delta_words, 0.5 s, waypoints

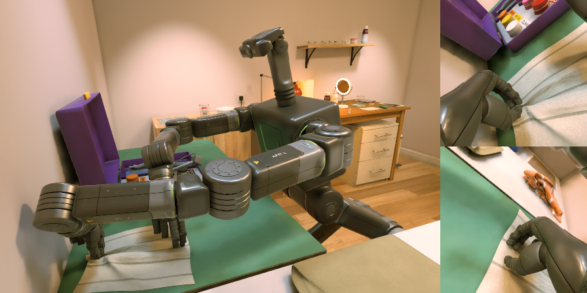R -128 423 563, 1 100 -3, 31 -4 -95, 17, tips 15 32 125, 24 66 126, 6 63 125, -10 40 66, -21 39 60. L -315 423 519, -1 100 4, 31 4 -95, 0, tips 16 -37 123, 23 -51 125, 6 -52 124, -10 -42 56, -22 -42 51. Base. Camera 440, -1 31 95, 100 4 0

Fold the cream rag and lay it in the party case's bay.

R left 1 up 8 near 2 tipaway 0 open 35t500473498i499513499m500516500r500500499l500500500 L down 2 near 1 tipaway 0t501481493i497512495m499511495r499499501l501500501 B500500500
